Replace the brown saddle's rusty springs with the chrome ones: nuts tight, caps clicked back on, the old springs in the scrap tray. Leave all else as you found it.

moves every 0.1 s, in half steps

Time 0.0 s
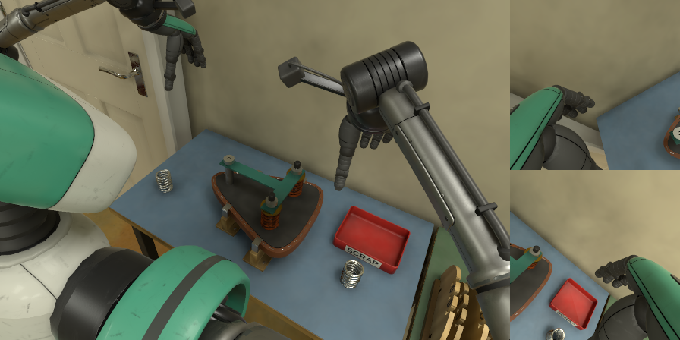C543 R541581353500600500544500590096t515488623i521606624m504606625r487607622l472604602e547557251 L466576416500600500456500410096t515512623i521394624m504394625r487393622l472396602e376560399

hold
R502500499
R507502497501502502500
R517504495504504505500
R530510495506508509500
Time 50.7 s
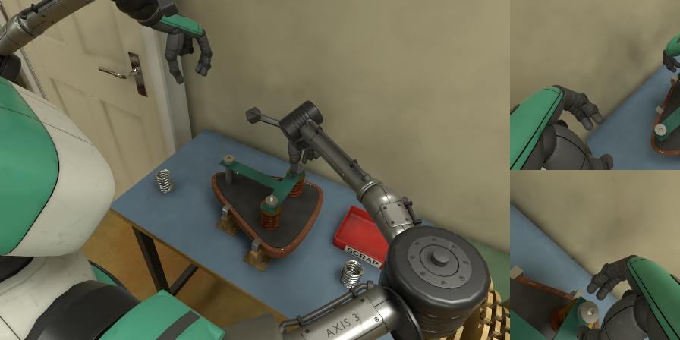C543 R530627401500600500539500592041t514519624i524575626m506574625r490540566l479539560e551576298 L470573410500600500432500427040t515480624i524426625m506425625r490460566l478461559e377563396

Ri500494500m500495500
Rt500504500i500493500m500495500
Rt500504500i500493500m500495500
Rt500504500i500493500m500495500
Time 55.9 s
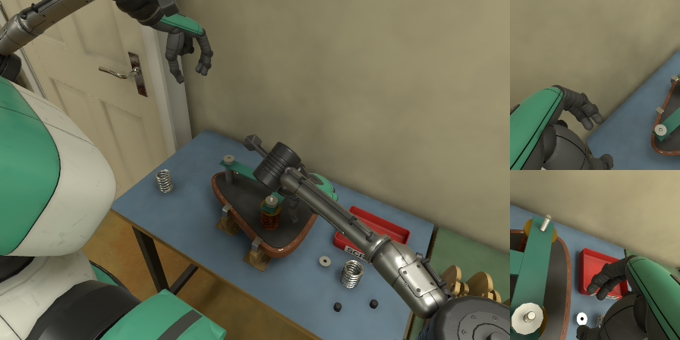C543 R529628368500600501586500550040t515519625i524574626m506574625r490539564l478540559e557579280 L470573410500600501432500427040t515480624i524426625m506425625r490460566l478461559e377563396

R416428527498572501500e453442639
R416442527498566501500r500501502e439432625
R430464523497554499500e439436597
R448492516497540499500e447456568 Le497498499
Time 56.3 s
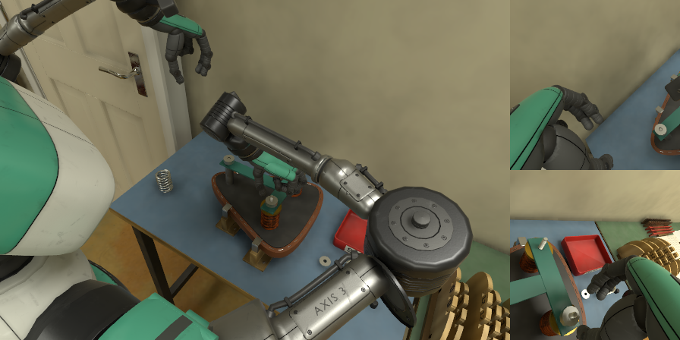C543 R515618372500600501599500512040t515519625i524574626m506574625r490540566l478539559e546567305 L470574410500600500432500427040t515480624i524426625m506425625r490460566l478461559e377563396

R471522509498522501500e463466538
R490550502498510501500e481478516
R501546502e489480504
R500538500e489482504
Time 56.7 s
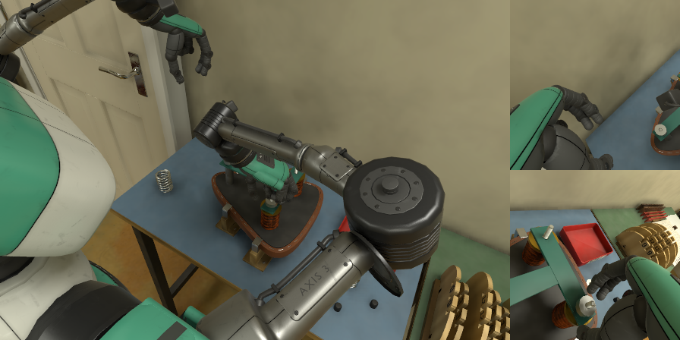C543 R512626373500600500600500501040t515519625i524574626m506574625r490540566l478539559e540561310 L470573410500600500432500427040t515480624i524426625m506425625r490460566l478461559e376563396

R500518500
R500504500
hold
hold
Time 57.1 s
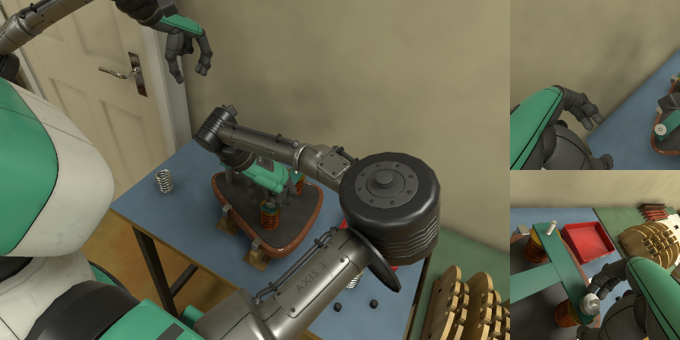C543 R512628373500600500600500501040t515519625i524574626m506574625r490540566l478539559e539560311 L470573410500600500432500427040t515480624i524426625m506425625r490460566l478461559e376563396

R504498500t500504500i500497500m500497500
R509498501t500509500i500491500m500491500
Rt500513500i500487500m500488500
Rt500512500i500487500m500488500
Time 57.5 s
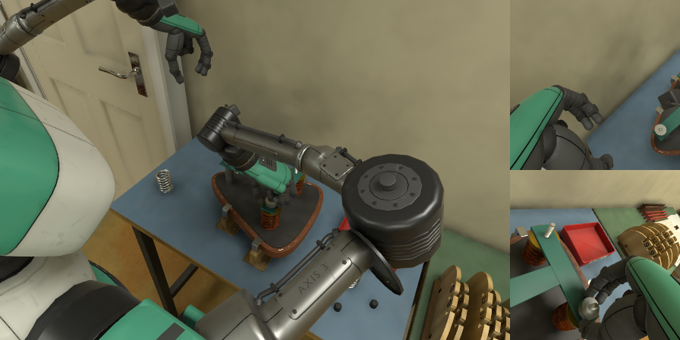C543 R513628373500600500600500501022t515528625i524566626m506566626r490540566l478539559e540560310 L470573410500600500432500427040t515480624i524426625m506425625r490460566l478461559e376563396

Rt500502499i500498499m500499499
Rt501509496i499496497m500497497r500500498l501500499
Rt502519492i498492496m500493495r500500497l501500497
R498500501500494500500t503524491i498488496m500489495
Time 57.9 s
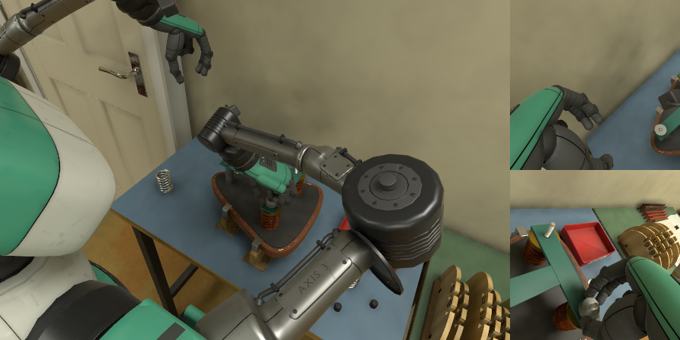C543 R513628373500600500600500502019t515531623i524565625m506566625r490540564l479540557e540560310 L470573410500600500432500427040t515480624i524426625m506425625r490460566l478461559e376563396

R500498500500468500500t502522492r500500497
R502498499502438499500t502522492i498487496m499487495r500500497l500500498
R502498499503420501500l500500498e535498437
R503498501501416502500t502523492m499488496r500500497l500501498
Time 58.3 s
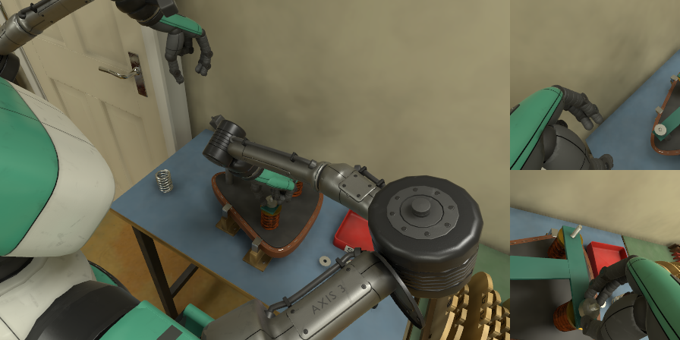C543 R513628373500600500589500545018t515531624i524564625m505565624r490540561l479540555e545560302 L470573410500600500431500427040t515480624i524426625m506425625r490460566l478461559e376563396

R503498501500418500500r500500497l500501498
R503498501502418499500e535518424
R504498500502418499500t502524491i498489497r500501497l500501498
R504498500500424500500
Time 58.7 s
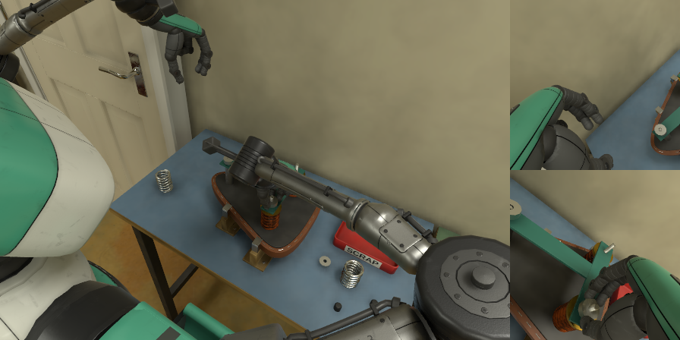C543 R513628373500600500554500584018t515530624i524563625m505564625r491540558l479541553e552564287 L470573410500600500432500427040t515480624i524426625m506425625r490460566l478461559e376563396

R503498503500452500500
R503498503m500490496r499501499l500501499
R503498503501498502500
hold
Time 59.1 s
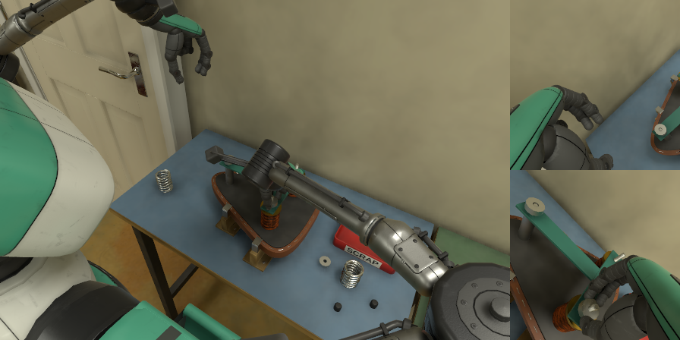C543 R513628373500600500534500594018t516530624i524563625m505564625r490542556l478542551e554566281 L470573410500600500432500427040t515480624i524426625m506425625r490460566l478461559e376563396

Rt501525491r500502499
Rt500519494i498492497m500493497r500501499
Rt500506498i499497499m500497499r500500499
R503496501t500499500i500501500m500501500r500499501
Rt500499500
R503496503t500499500i500502500m500502500
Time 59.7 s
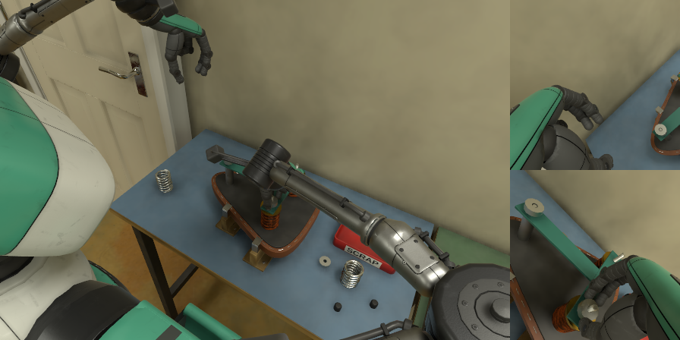C543 R513628373500600500535500594023t516527624i524565625m505565625r490542556l478542551e554566281 L470573410500600500432500427040t515480624i524426625m506425625r490460566l478461559e376563396

R504498509t500499500i500503500m500503500
R507502517t500496499i500506500m500506500r500499501l500499501e496494512
R522502517t499494499i500508500m500508500r500499502l500500503e498498505
R535502518t499496499r500499506l500499504e502502495
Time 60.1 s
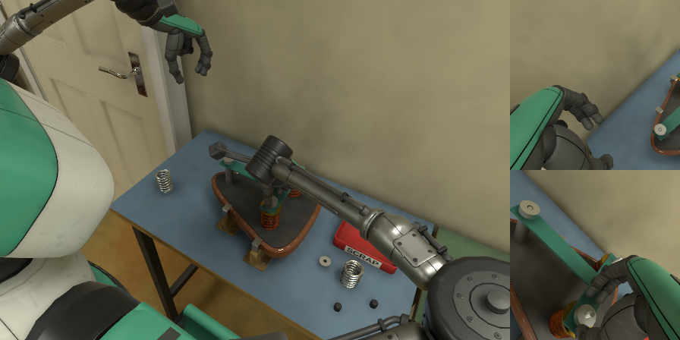C543 R515628376500600500535500594038t517517624i524570625m505570625r490541558l478542552e554566283 L470573410500600501432500427040t515480624i524426625m506425625r490460566l478461559e376563396

R534502527i500504500m501504500l501498506
R523500536t498506499
R500500539t500509500r500500502l500499502
R480500536t502510500r500500502l500500502
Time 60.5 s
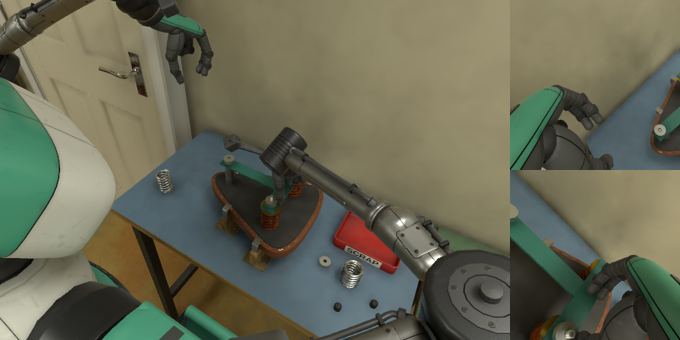C543 R520628381500600500535500594045t512513624i524574625m506574625r490540563l479540558e553566286 L470573410500600501431500427040t515480624i524426625m506425625r490460566l478461559e376563396

R464500518t504507500r500500502
R459500499r500500502
R468498478t502499500r500500502l501499501
R482498464t501496501e503494481
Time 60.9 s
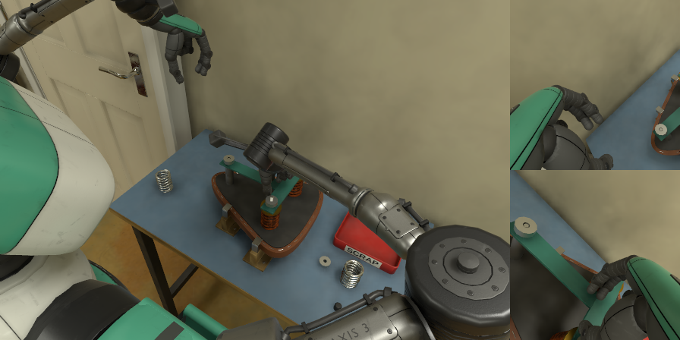C543 R513628384500600500535500594035t515524623i524574625m506574625r490540565l478540559e552565290 L470573410500600500432500427040t515480624i524426625m506425625r490460566l478461559e376563396

R502500461t500493501e507494467
R518500463t497490502e512504459
R534502476t493489502e510510466
R543502496t489490501
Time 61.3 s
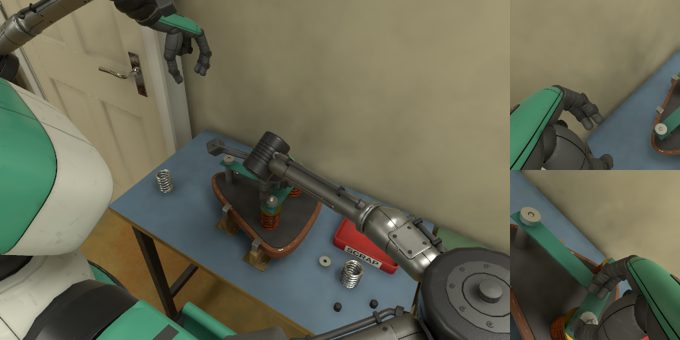C543 R514627377500600500535500594041t524518625i524574625m506574625r490540566l479539560e553565283 L469573410500600500432501427040t515480624i524426625m506425625r490460566l478461559e376563396

R541504518t487496500
R527504535t489504499
R503502542t494507499
R480500536t499507500
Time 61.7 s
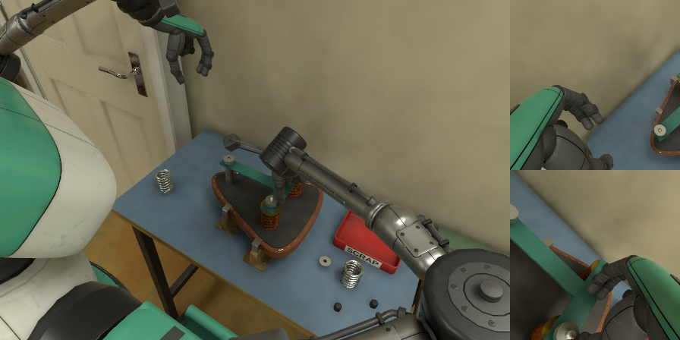C543 R519628382500600500535500594045t509514624i524574625m506574625r490540566l479539560e553566286 L471573410500600500431500427040t515480624i524426625m506425625r490460566l478461559e377563396

R465498516t502506500
R462498496t505504500
R467498476t508500501
R477500464t508496501e502494484
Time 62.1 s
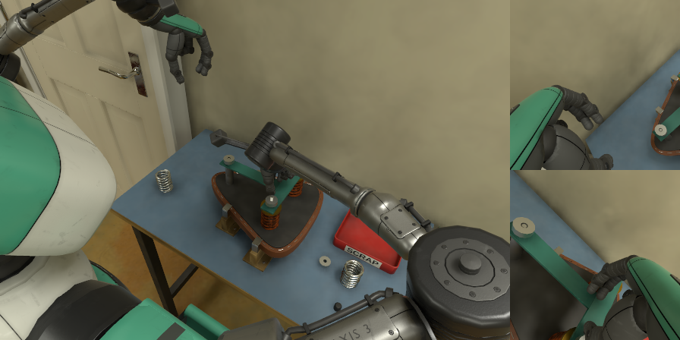C543 R513628383500600500535500594031t510528623i524574625m506574625r490540566l479539560e552565290 L470573410500600500432500427040t515480624i524426625m506425625r490460566l478461559e376563396

R497500458t507490502e508498467
R516504459t505484503e512506459
R532506472t499481503e511510463
R544506491t492481503
